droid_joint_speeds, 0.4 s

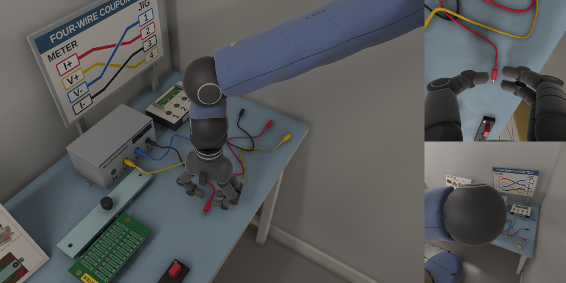R joints 99 59 -123 119 -66 -8 -67, 607 -385 34, 1 -1 -100, -83 -55 0, 22, tips 0 -23 159, 15 21 160, -15 22 160. Torso joints 736. Base. Camera 230 -89 759, 53 -43 -73, -63 -78 0

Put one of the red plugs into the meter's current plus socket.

[-0.08, -0.01, 0.00, -0.06, 0.05, -0.03, 0.11, 0.85, 0.000, 0.000, 0.000, 0.000, 0.000, 0.000, 0.000, 0.000, 0.000, 0.000, 0.000, 0.000, 0.000]
